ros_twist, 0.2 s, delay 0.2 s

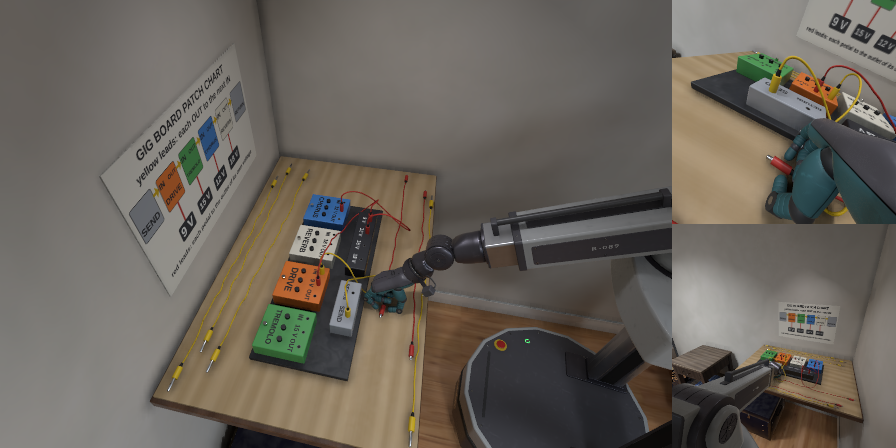R 620 165 6, -3 28 -96, 99 11 0, 8, tips 17 28 105, 18 66 106, 6 36 87, -8 32 78, -18 32 71. Base. Camera 541 708 902, 24 -65 -72, -94 -34 -1

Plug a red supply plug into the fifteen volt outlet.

twist: {linear: {x: 0.000, y: 0.000, z: 0.000}, angular: {x: 0.00, y: 0.00, z: 0.00}}
gripper: {position: 0.005}
thumb: {thumb_x: 0.000, thumb_y: 0.000, thumb_z: 0.000}
index: {index_x: 0.004, index_y: -0.019, index_z: -0.009}
middle: {middle_x: 0.000, middle_y: 0.000, middle_z: 0.000}
ring: {ring_x: 0.000, ring_y: 0.000, ring_z: 0.000}
little: {little_x: 0.000, little_y: 0.000, little_z: 0.000}
cmd_vel: {linear: {x: 0.000, y: 0.000}, angular: {z: 0.00}}
